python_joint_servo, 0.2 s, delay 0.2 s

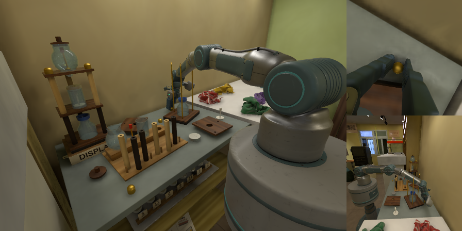R joints -4 77 39 12 49 143, 853 89 21, 25 17 -95, 56 -83 0, 25. Torso joints 197. Base. Camera -227 411 453, 87 -27 -41, -32 -95 -6
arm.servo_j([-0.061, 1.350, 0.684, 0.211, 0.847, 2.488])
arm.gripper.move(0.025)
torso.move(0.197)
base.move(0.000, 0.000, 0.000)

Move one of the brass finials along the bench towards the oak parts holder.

arm.servo_j([-0.060, 1.237, 0.707, 0.230, 0.949, 2.445])
arm.gripper.move(0.013)
